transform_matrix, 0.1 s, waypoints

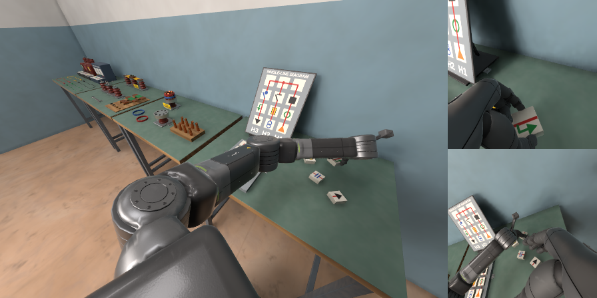R 461 -63 372, -22 87 -45, 97 14 -20, 96, tips 15 -12 123, 21 106 124, 4 106 125, -13 107 122, -28 104 102. L 720 209 74, 41 -15 -90, -34 -94 0, 24, tips 15 -20 124, 15 -73 125, 6 -44 68, -10 -40 60, -21 -40 55. Base. Head 57 39. Camera 59 70 547, 40 66 -64, 84 -54 -3
right matrix: 0.111 0.970 -0.217 0.461 0.480 0.139 0.866 -0.063 0.870 -0.201 -0.450 0.372; gripper: 0.096; thumb: 0.015 -0.012 0.123; index: 0.021 0.106 0.124; middle: 0.004 0.106 0.125; ring: -0.013 0.107 0.122; little: -0.028 0.104 0.102
left matrix: 0.848 -0.341 0.406 0.720 -0.308 -0.940 -0.146 0.209 0.432 -0.001 -0.902 0.074; gripper: 0.024; thumb: 0.015 -0.020 0.124; index: 0.015 -0.073 0.125; middle: 0.006 -0.044 0.068; ring: -0.010 -0.040 0.060; little: -0.021 -0.040 0.055
base: 0.000 0.000 0.000
head: 0.999 0.679

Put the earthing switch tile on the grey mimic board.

right matrix: 0.111 0.970 -0.216 0.461 0.482 0.137 0.865 -0.062 0.869 -0.200 -0.452 0.372
left matrix: 0.618 -0.706 0.347 0.658 -0.623 -0.708 -0.332 0.269 0.480 -0.011 -0.877 0.081; gripper: 0.010; thumb: 0.016 -0.038 0.120; index: 0.017 -0.055 0.121; middle: 0.006 -0.045 0.063; ring: -0.010 -0.042 0.057; little: -0.021 -0.041 0.052
base: -0.001 0.000 0.001
head: 0.997 0.679
